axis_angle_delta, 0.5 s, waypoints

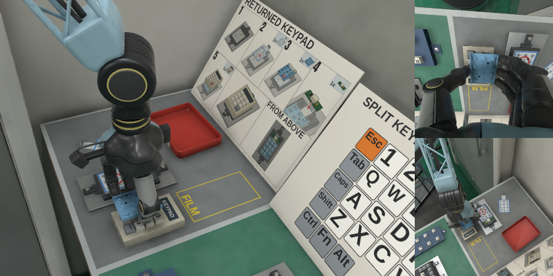R 564 -97 66, 2 2 -100, 47 88 3, 54, tips 0 -41 176, 30 37 178, 0 37 178, -30 37 178. Camera 178 -491 661, 65 42 -64, 57 -82 5

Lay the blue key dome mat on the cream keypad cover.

position: -0.6 -1.1 -1.9; rotation: -0.68 0.73 -0.05 0.4; gripper: 3.9; thumb: 0.0 0.6 -0.1; index: 0.0 -0.3 -0.1; middle: 0.0 -0.3 -0.1; ring: 0.0 -0.3 -0.1
